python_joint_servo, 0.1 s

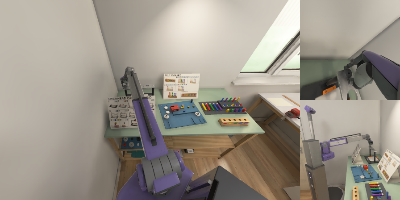R joints 32 95 255 21 -64 -36, 786 -369 1045, 0 0 -100, 100 1 0, 0, tips 1 34 121, 30 58 122, 7 35 81, -8 30 73, -18 31 64. Torso joints 683. Base. Head -49 44. Camera 11 108 1667, 48 -54 -69, -75 -66 0
arm.servo_j([0.552, 1.658, 0.255, 0.364, -1.118, -0.631])
arm.gripper.move(0.000)
arm.move_thumb(0.001, 0.034, 0.121)
arm.move_index(0.030, 0.058, 0.122)
arm.move_middle(0.007, 0.035, 0.081)
arm.move_ring(-0.008, 0.030, 0.073)
arm.move_little(-0.018, 0.031, 0.064)
torso.move(0.683)
base.move(0.000, 0.000, 0.000)
head.move(-0.847, 0.759)

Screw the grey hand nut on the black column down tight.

arm.move_thumb(0.013, 0.042, 0.119)
arm.move_index(0.023, 0.048, 0.119)
arm.move_little(-0.018, 0.031, 0.065)
